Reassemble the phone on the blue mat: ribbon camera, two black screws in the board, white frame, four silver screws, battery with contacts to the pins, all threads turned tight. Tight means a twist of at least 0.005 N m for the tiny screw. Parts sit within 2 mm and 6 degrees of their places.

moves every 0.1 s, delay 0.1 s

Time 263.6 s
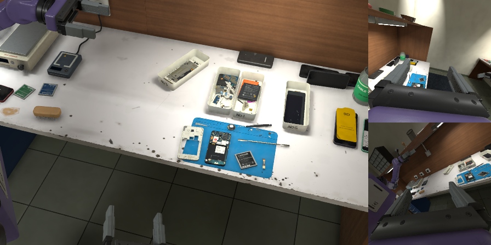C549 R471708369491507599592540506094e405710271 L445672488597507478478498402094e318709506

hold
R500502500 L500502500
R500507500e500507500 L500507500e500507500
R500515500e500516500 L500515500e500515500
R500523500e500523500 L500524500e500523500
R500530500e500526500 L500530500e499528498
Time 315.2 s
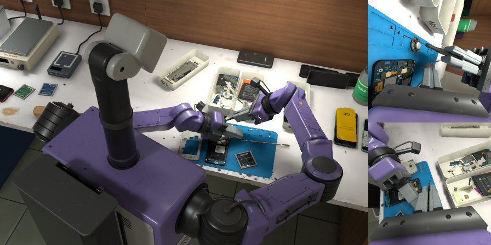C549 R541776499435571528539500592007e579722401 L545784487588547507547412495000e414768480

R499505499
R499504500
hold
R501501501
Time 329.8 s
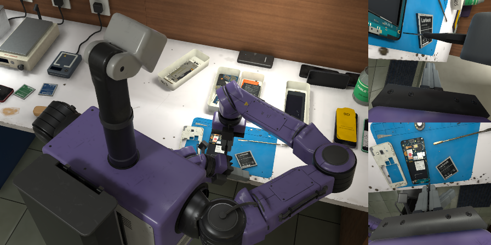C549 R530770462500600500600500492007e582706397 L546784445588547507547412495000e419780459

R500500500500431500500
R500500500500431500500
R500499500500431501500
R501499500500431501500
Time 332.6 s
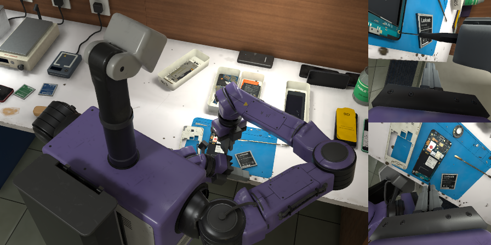C549 R530771462500600500593500537007e581703397 L546784445588547507547412495000e419780459

R500501500500573500500
R499501500500573499500
R499502500500573500500e501518500
R499502500500573500500
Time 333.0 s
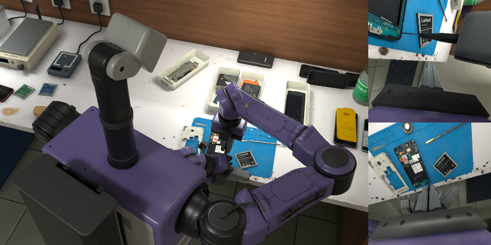C549 R530771462500600500587500452007e582708397 L546784445588547507547412495000e419780459

R500502500500573500500
R500503501500573500500
R500503501500573500500
R500503501500573500500
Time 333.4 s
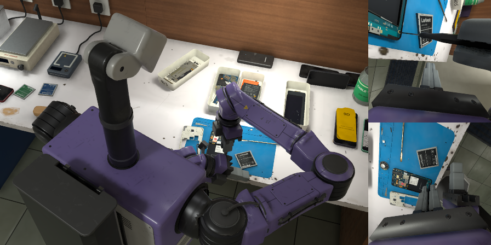C549 R530771462500600500518500402007e582714396 L546784445588547507547412495000e419780459

R500503500500573500500e499524498
R500503500500574501500
R500503500500574501500
R500503500500569501500
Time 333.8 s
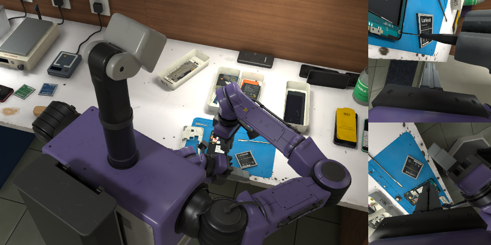C549 R530771462500600500435500424007e581721396 L546784445588547507547412495000e419780459

R500503500500548500500
R500503500500525500500
hold
hold
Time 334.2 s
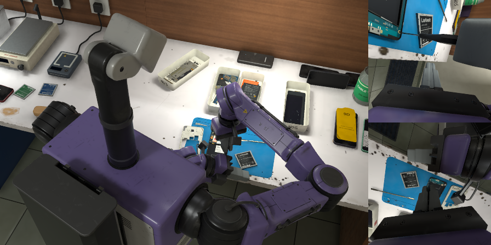C549 R530771462501600500405501469007e581725396 L546784445588547507547412495000e419780459

hold
R500500500
R500497500500498500500
R500496500500494500500
R500495500500486500500
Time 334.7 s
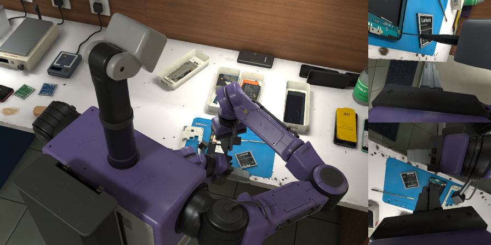C549 R530771462500600500405500468007e581726396 L546784445588547507547412495000e419780459

R499497500500466500500
R499499500500447500500
R500500500500434500500
R500500500500430500500
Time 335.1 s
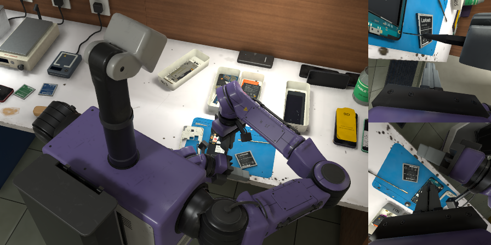C549 R530770462500600500428500431007e581722396 L546784445588547507547412495000e419780459

R500499499500429500500
R500499499500429500500
R500500499500429500500
R500500500500429500500
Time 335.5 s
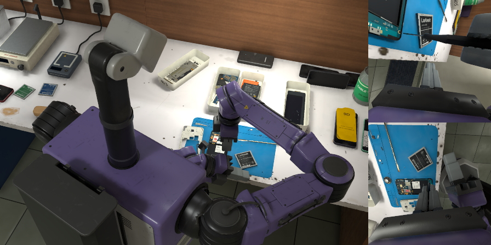C549 R530770462500600500505500400007e582715396 L546784445588547507547412495000e419780459

R500500500500429500500
R500499500500429500500e499486501
R500500500500428500500
R500500500500428500500
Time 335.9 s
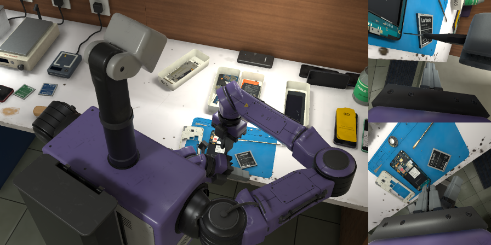C549 R530770462500600500579500439007e582709396 L546784445588547507547412495000e419780459

R500500500500428500500
R501499500500429500500
R500500500500429500500
R500500500500429500500e499491500
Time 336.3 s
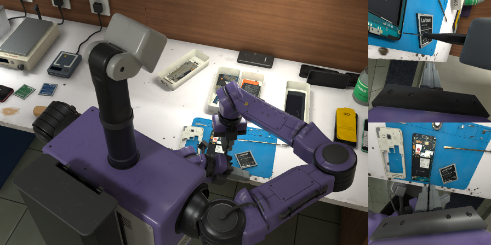C549 R530770462500600500598500521007e581704397 L546784445588547507547412495000e419781459

R500500500500429500500
R501499500500429500500
R501500500500429500500
R500500500499429500500
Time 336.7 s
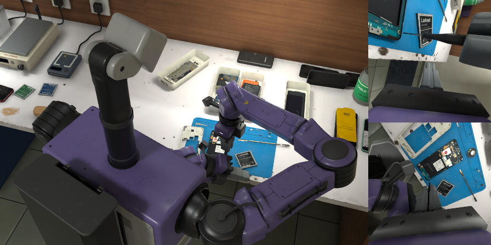C549 R530770462500600500547500588007e581701397 L546784445588547507547412495000e419780459

R500500501500428500500
R500499501500428500500
R500500500500429500500e498492500
R499500500500429500500
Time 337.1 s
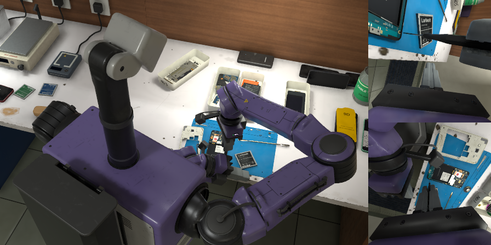C549 R530770462500600500463500593007e580696397 L546784445588547507547412495000e419780459

R499501500500429500500
R499501500500432500500
R500502500500453500500
R500503500499480500500
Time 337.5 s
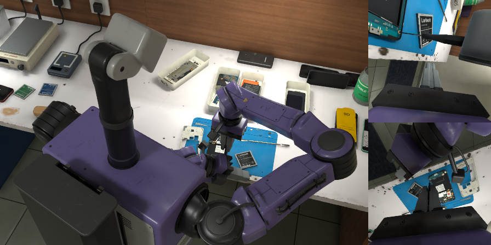C549 R530771462500600500406500535007e579694397 L546784445588547507547412495000e419780459

R500503500500518500500
R500502500500547500500e503508499
R501502500500566500500
R501502500500572500500
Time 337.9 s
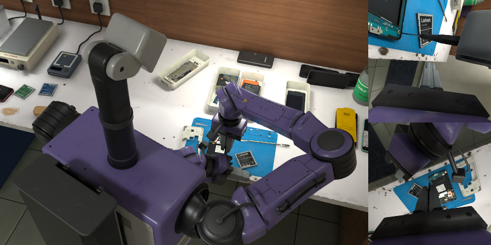C549 R530771462500600500416500555007e579694398 L546784445588547507547412495000e419780459

R501502500500574500500
R500502500500574500500e504512498
R500502500500574500500
R500502500500574500500
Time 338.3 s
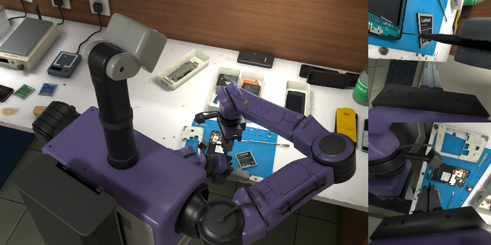C549 R530771462500600500489500599007e580697397 L546784445588547507547412495000e419780459

R500501500500574500500
R500501500500574500500e503516499
R500501500500573500500
R500501500500573500500
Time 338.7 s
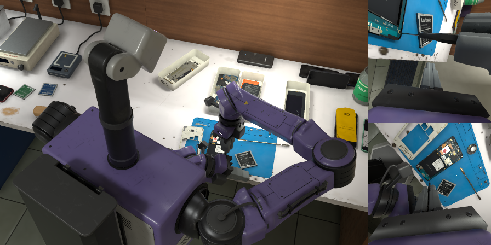C549 R530771462500600500571500571007e581701397 L546784445588547507547412495000e419780459

R500501500501573500500
R499501500500573499500
R499502500500573499500
R499502500500573500500
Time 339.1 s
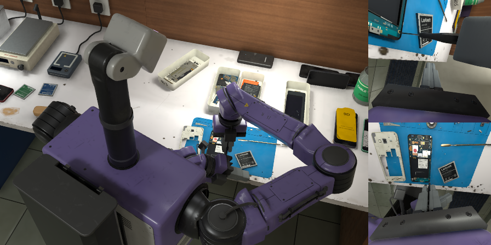C549 R530771462500600500600500490007e582706396 L546784445588547507547412495000e419781459

R500503500500573500500e502519499
R500504500500573500500
R500504501500573500500
R500505500500573500500
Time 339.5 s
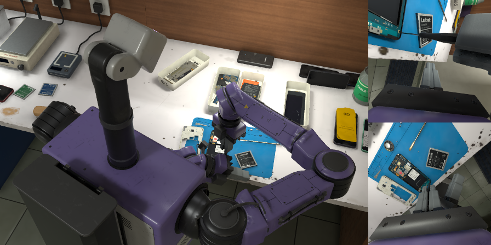C549 R530771462500600500556500417007e582711396 L546784445588547507547412495000e419780459

R500505500500573500500
R500505500500574501500
R500505501500574501500
R500505501500574501500e497526499
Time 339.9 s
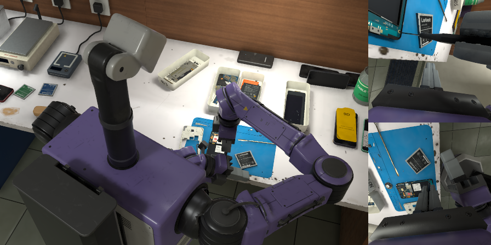C549 R530771462500600500471500404007e582717396 L546784445588547507547412495000e419780459

R500505501500573500500
R500505500500569500500
R500505500500548501500
R501505500500525501500
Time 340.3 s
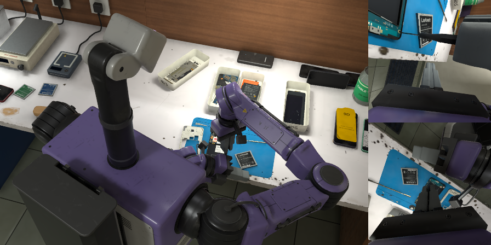C549 R530771462501600500408501460007e581724396 L546784445588547507547412495000e419780459

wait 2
R500505500
R500504500
R500501500
R500497500500499500500
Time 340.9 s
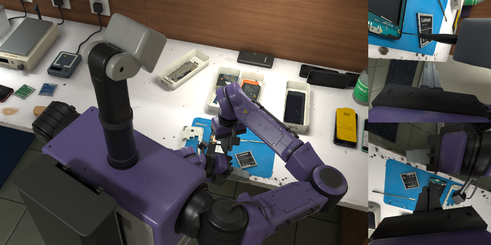C549 R530771462500600500404500472007e581726396 L546784445588547507547412495000e419780459

R500496500500494500500
R500495500500486500500
R500497500500466500500
R500499500500447500500
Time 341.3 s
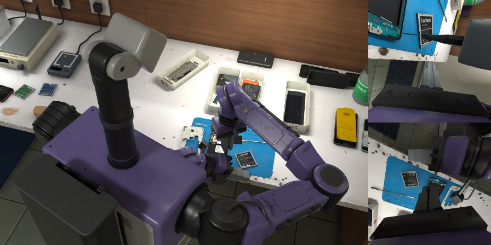C549 R530770462500600500407500463007e581725396 L546784445588547507547412495000e419780459

R500500500500434500500
R499500499500429500500
R499499499500428500500
R499499499500428500500
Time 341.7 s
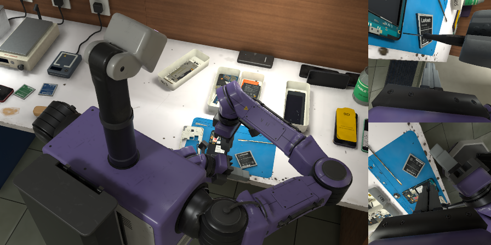C549 R530770462500600500460500408007e582719396 L546784445588547507547412495000e419780459

R500500500500429500500
R500500500500429500500
R501500500500429500500
R500499500500428500500e499487501
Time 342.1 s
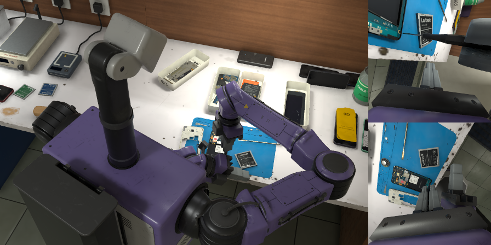C549 R530770462500600500544500410007e582713396 L546784445588547507547412495000e419780459

R500500499500428500500
R500500499500428500500
R501500500500428500500
R501499500500429500500
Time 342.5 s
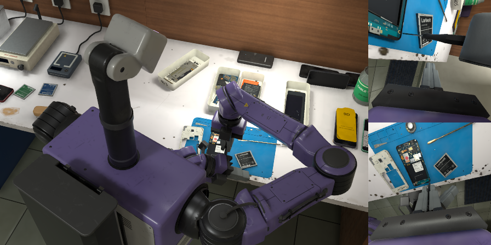C549 R530770462500600500597500476007e582708396 L546784445588547507547412495000e419781459

R500500500499429500500
R500500500500429500500
R500500500500428500500e498490501
R500499500500428500500
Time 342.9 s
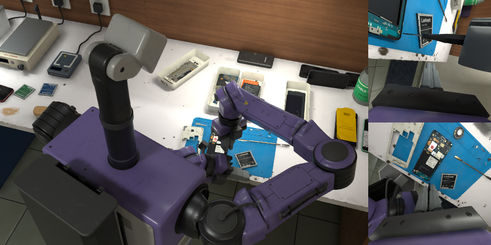C549 R530770462500600500581500559007e581702397 L546784445588547507547412495000e419781459

R500500500500428500500
R500500501500428500500
R500500501500428500500
R500499501499429500500
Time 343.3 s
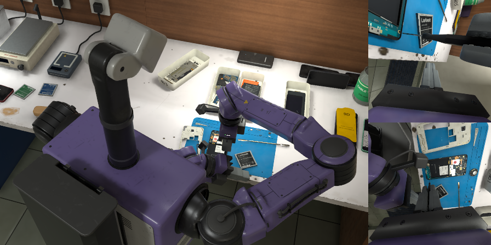C549 R530770462500600500507500600007e580699397 L546784445588547507547412495000e419780459

R500500500499429500500e498493501
R500500500500429500500
R500501500500428500500
R500501500500432500500
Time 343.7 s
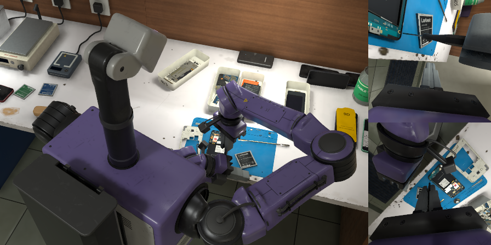C549 R530770462500600500429500570007e579696397 L546784445588547507547412495000e419780459

R499502500500452500500
R500503500500480500500
R500503500500517500500
R500503500500547500500
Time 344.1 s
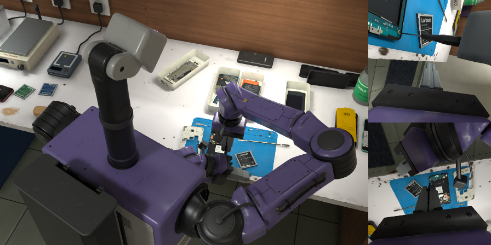C549 R530771462500600500404500527007e579693398 L546784445588547507547412495000e419780459

R500501500500566500500
R500501500500572500500e504513499
R501501500500573500500
R501501499500573500500
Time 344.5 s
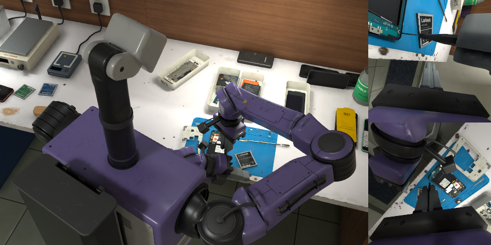C549 R530771462500600500448500586007e579696398 L546784445588547507547412495000e419780459

R500501499500573500500
R500501499500573500500
R500501500500573500500
R500501500500573500500
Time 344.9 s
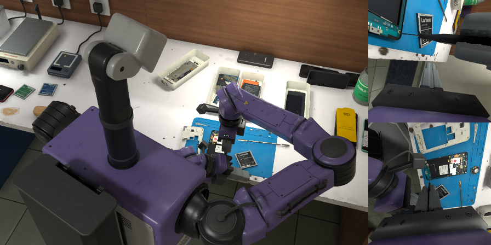C549 R530771462500600500534500594007e580700397 L546784445588547507547412495000e419780459

R500501500500573500500e502515500
R499501500500573500500
R499501500500573500500
R499501500500573500500
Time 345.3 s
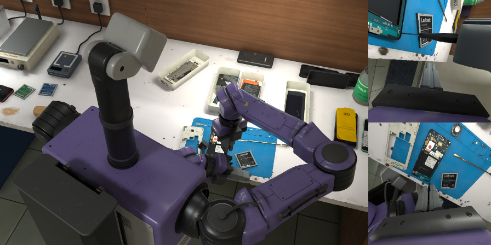C549 R530771462500600500594500533007e581704397 L546784445588547507547412495000e419780459

R499502500500573500500
R499502500500573500500
R500503500500573500500e501519500
R500504500500573500500
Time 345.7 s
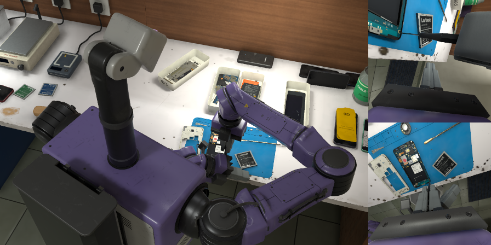C549 R530771462500600500586500448007e582708396 L546784445588547507547412495000e419780459

R500505500500573500500
R500505500500573500500
R500505500500573500500
R500505501499573500500
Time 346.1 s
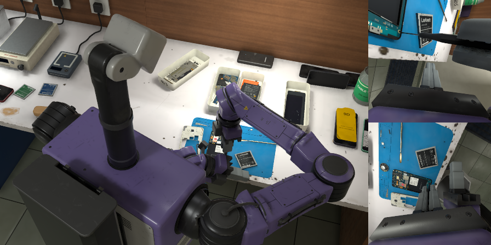C549 R530771462500600501514501401007e582714396 L546784445588547507547412495000e419781459

R500505501499573501500
R500505501500573501500e498524498
R500505500500574500500e497526498
R500505500500570500500
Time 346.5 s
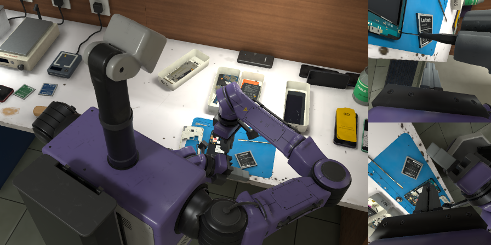C549 R530771462501600500432500426007e581720396 L546784445588547507547412495000e419781459

R500505500500549501500
R500505500500525501500
hold
hold
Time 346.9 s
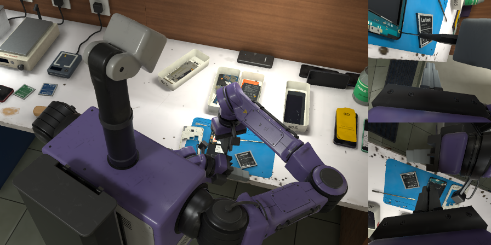C549 R530771462500600500404500472007e581726396 L546784445588547507547412495000e419780459

hold
R500501500
R500497500500498500500
R500496500500494500500
R500495500500485500500
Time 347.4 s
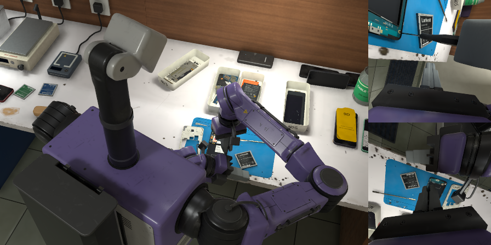C549 R530771462500600500404500472007e581726396 L546784445588547507547412495000e419780459

R499497500500466500500
R500498500500447500500
R500500500500435500500
R500500500500431500500
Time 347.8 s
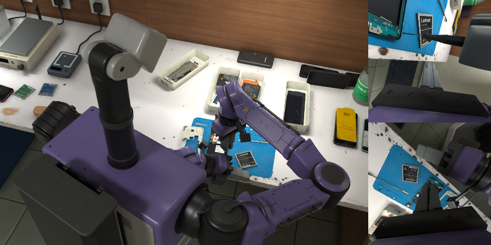C549 R530770462500600500425500434007e581723396 L546784445588547507547412495000e419780459

R499500499500430500500
R500499499500429500500
R500499499500429500500
R500500500500429500500
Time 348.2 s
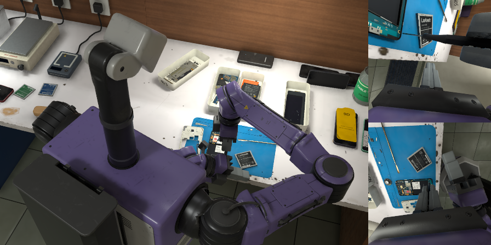C549 R530770462500600500501500400007e582716396 L546784445588547507547412495000e419780459

R500500500500429500500
R500500500500429500500e500488500
R500500499500430500500
R500500499500430500500
